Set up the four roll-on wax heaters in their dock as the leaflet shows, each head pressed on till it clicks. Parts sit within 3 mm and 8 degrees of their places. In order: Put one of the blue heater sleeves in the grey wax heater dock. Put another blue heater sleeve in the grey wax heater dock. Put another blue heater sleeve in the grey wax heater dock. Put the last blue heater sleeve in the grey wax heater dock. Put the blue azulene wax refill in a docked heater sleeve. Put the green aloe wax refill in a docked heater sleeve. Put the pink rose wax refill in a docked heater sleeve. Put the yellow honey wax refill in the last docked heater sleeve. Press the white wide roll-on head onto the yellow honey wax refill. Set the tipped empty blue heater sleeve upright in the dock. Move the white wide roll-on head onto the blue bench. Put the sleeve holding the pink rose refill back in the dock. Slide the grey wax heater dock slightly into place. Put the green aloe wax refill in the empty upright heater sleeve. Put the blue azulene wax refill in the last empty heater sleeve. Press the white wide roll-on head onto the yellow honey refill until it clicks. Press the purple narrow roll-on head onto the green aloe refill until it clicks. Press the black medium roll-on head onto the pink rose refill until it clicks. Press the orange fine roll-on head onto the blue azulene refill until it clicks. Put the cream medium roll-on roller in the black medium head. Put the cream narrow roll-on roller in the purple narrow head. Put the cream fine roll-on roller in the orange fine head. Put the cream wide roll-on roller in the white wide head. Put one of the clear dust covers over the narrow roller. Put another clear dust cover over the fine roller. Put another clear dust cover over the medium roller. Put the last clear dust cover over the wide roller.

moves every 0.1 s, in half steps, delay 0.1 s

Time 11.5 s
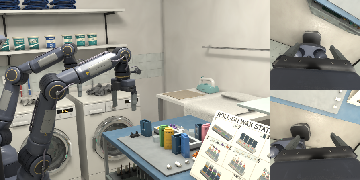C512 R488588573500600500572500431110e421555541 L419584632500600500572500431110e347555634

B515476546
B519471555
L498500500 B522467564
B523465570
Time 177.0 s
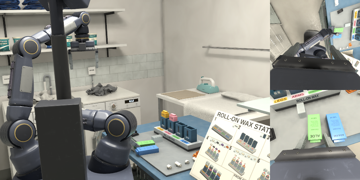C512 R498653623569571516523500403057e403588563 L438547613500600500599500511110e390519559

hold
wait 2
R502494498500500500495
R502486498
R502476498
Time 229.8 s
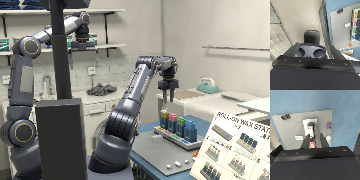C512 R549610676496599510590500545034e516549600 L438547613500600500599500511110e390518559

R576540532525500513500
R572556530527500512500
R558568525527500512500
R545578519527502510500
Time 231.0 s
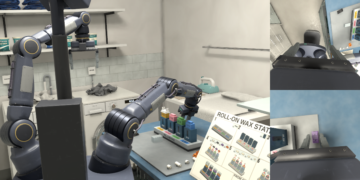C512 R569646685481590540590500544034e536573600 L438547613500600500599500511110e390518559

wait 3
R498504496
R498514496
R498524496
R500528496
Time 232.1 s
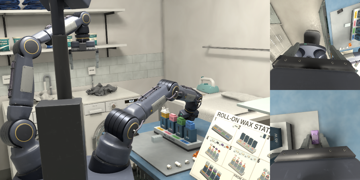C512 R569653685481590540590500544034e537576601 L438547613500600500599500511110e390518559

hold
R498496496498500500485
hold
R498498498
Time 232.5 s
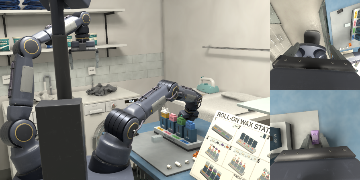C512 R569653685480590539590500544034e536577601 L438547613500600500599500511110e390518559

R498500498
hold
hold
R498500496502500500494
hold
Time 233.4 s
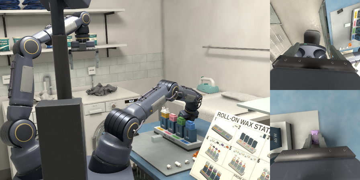C512 R569652685480590539590500544023e536575602 L439548613500600500599500511110e390518559

R498428496
R498410492
R495402486
R490400469
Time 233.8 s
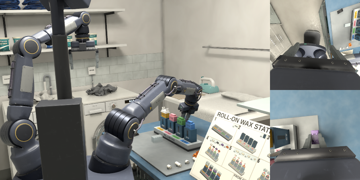C512 R569637684481590540590500544023e534565599 L438547613500600500599500511110e390518559

R485410451
R482418435
R479432423
R477440415
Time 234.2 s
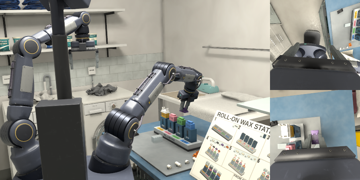C512 R567620675481590540590500544023e532551591 L438547613500600500599500511110e390518559

R475452409
R472462405
R472472403
R474488407
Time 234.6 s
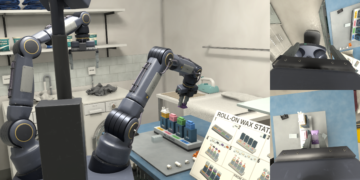C512 R561609654481590540590500544023e525530570 L438547613500600500599500511110e390518559

R479506415
R484524439
R488534461
R493532482
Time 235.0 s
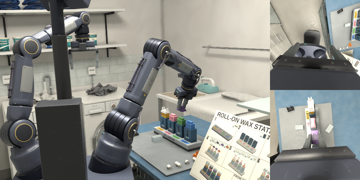C512 R558612638480590540590500544023e523525561 L438547613500600500599500511110e390518559

R498522492
hold
R498500498
hold
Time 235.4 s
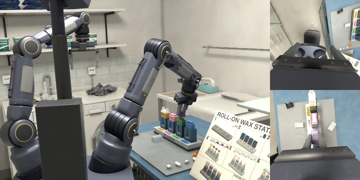C512 R557616637480590539590500544023e523526561 L438548613500600500599500511110e390518559

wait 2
R500504498
R500512498500500498500
R500518498
R498520498
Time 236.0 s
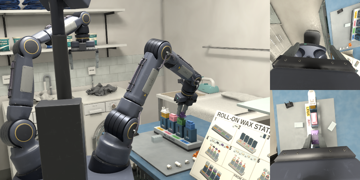C512 R558617637481590539590500544023e524526562 L438547613500600500599500511110e390518559

R498524500
R496530502
R496534502
R494536502
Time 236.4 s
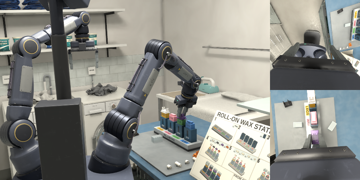C512 R558621637481590540590499544023e525528564 L438547613500600500599500511110e390518559

hold
hold
hold
R496520500
R498510498
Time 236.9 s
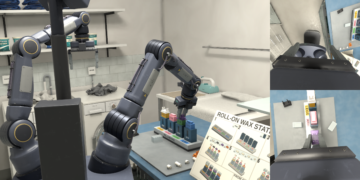C512 R558621637482589541590498544023e525528564 L438547613500600500599500511110e390518559

R498494496
R498476494
R498468496
R498470496
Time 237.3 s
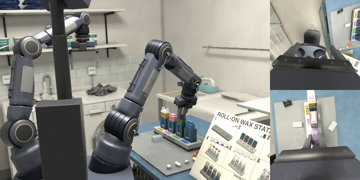C512 R558620637481590539590500544023e524527563 L439548613500600500599500511110e390519559

R498482496
hold
hold
hold
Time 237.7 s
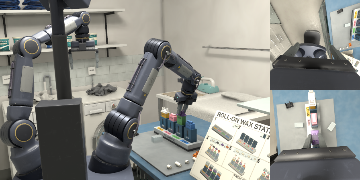C512 R558616637481590539590500544023e523526562 L438547613500600500599500511110e390518559

hold
R498508496
R498518498
R498522498
R498518498500500500511
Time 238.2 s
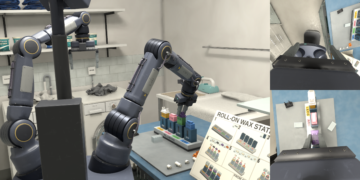C512 R558618637481590540590499544023e524527562 L438547613500600500599500511110e390518559

R498510498
hold
hold
hold
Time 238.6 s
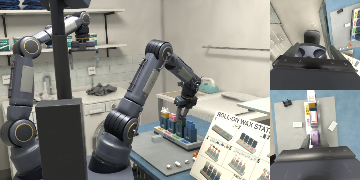C512 R558621637481590540590500544034e525527563 L438547613500600500599500511110e390518559

hold
R498486496
R498472496
R496448498500502500503
R490432503498504500500
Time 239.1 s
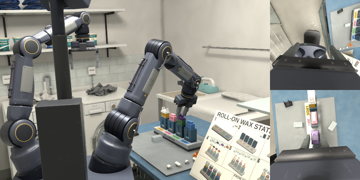C512 R558618637481590540590500544034e524526562 L438547613500600500599500511110e390518559

R475422512494514500500
R459428520490524503500
R442442530490530503500
R432462534488534503500
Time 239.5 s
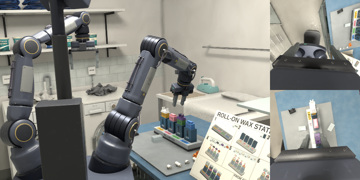C512 R553603640484591537594502535037e519523558 L438547613500600500599500511110e390518559

R428480534488534503500
R424492537488536503500
R424504537488536505500
R422512539488536505500
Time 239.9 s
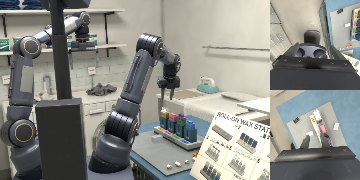C512 R536598649492595532600506507037e514521560 L438547613500600500599500511110e390518559

R424518537488536503500
R426524534488534503500
R430532532488534503500
R432538532488534505500
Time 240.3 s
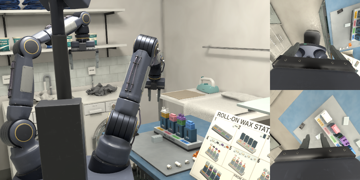C512 R522602656497597525598507483037e511522567 L438547613500600500599500511110e390518559

R434544530488534505500
R438548528488536503500e458522565
R441556526488536503500
R443562525488534503500
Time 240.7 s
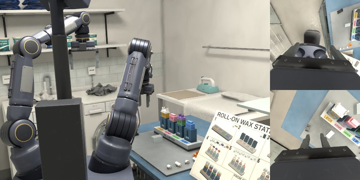C512 R506614664500599515589506454037e501528584 L438547613500600500599500511110e390519559

R453566521488534503500
R459570516488534503500
R465578512488534503500
R473582510490530503500
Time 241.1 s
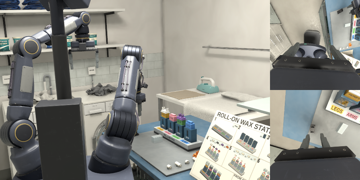C512 R496629668501600505574502433037e494536597 L438547613500600500599500511110e390518559

R484574505494520502500
R490562501498512502500
R496542498
R498524498
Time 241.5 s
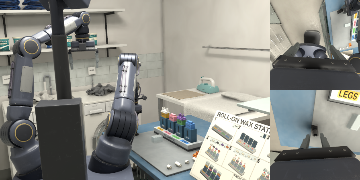C512 R493643670500600500564500423037e492543603 L438547613500600500599500511110e390518559

R498510498
hold
hold
hold
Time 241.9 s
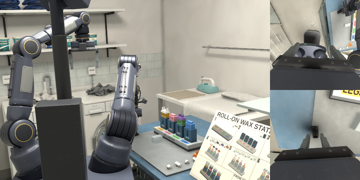C512 R493647670500600500564500423037e492544604 L438547613500600500599500511110e390518559

hold
R500506498
R500514498
R500524498498500498500
R500528498
R502526498
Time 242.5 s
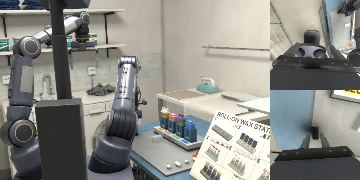C512 R493651670500600499564499423037e491547606 L438547613500600500599500511110e390518559

R500516496500500500482
R500506496
R500502498
hold
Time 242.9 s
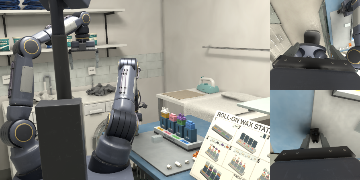C512 R494654670501600499564499423024e491548607 L438547613500600500599500511110e390518559

hold
hold
R498500498500500500494
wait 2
R500488498500502500500
R502472498500506500500
R506452496502516500500
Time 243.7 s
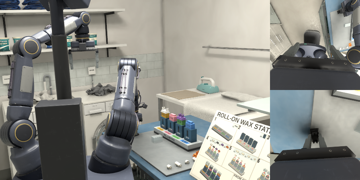C512 R494653670500600499563499422023e491547606 L438548613500600500599500511110e390519559

R510442493502526500500
R516442493500532500500
R520446493500538500500
R523450491500540500500
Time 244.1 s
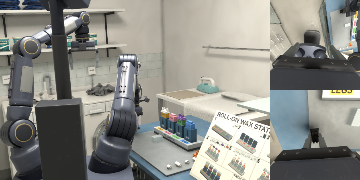C512 R497642669500600500546500411023e491541602 L438547613500600500599500511110e390518559

R525452488500538500500
R529454488500538500500
R533456488500538500500
R535460488500538500500
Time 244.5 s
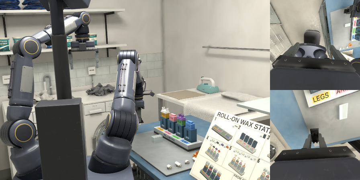C512 R502633667500600500522500402023e492537598 L438547613500600500599500511110e390518559

R537460488500540500500
R535464486500538500500
R539464486500538498500
R541466486500538498500
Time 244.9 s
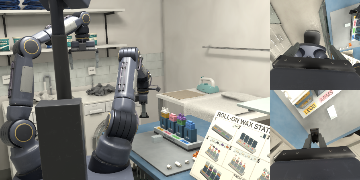C512 R511624665500600500489500401023e494534594 L438547613500600500599500511110e390519559

R541466486500538500500
R543470485500538500500
R543472485500538500500
R545474483500538500500
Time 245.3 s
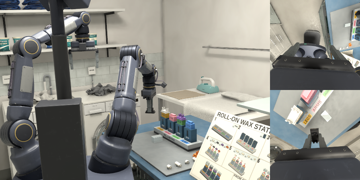C512 R521617662500600500462500408023e496532592 L438547613500600500599500511110e390519559

R547474483500540500500
R545478483500538500500
R547480485500538498500
R549484483500538498500
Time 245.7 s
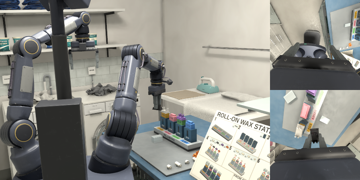C512 R530613659500600500439500421023e498532591 L438547613500600500599500511110e390519559

R549486483500540500500
R551490483500540500500
R551498483502536500500
R547514483502530500500
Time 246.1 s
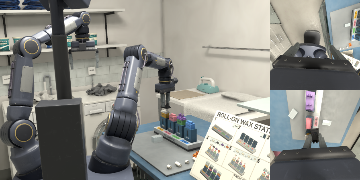C512 R542610656500600500417500445023e502534592 L438547613500600500599500511110e390519559

R539526486500520500500
R521528491500510498500
R506522496
R498512498
